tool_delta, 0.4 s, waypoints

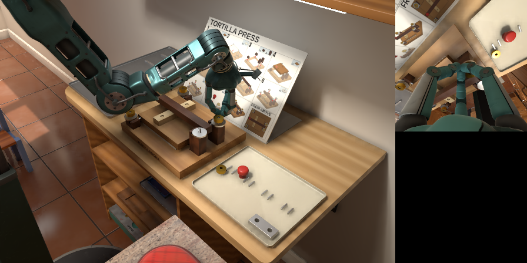R 64 591 865, 0 100 0, -47 0 -88, 1, tips 0 -10 153, 6 4 152, -8 5 153. Base. Camera 723, -1 61 79, 100 1 0

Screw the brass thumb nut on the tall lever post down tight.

R512503500500500500499t500501500i500500500m501499499 B500500500
